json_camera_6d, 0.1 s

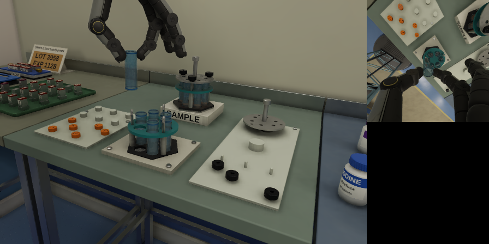R -104 -141 543, 1 92 40, 91 -18 38, 19, tips 0 -21 175, 30 95 176, 0 21 177, -30 94 176. Camera 295, 4 -93 -37
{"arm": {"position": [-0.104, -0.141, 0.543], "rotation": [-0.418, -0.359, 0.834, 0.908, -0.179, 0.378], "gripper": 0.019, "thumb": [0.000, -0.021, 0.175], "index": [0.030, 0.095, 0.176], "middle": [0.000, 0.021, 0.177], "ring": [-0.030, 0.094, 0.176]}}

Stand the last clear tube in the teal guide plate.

{"arm": {"position": [-0.089, -0.114, 0.536], "rotation": [-0.474, -0.342, 0.812, 0.880, -0.208, 0.426], "gripper": 0.004, "thumb": [0.000, -0.011, 0.172], "index": [0.030, 0.095, 0.176], "middle": [0.000, 0.005, 0.171], "ring": [-0.030, 0.094, 0.176]}}
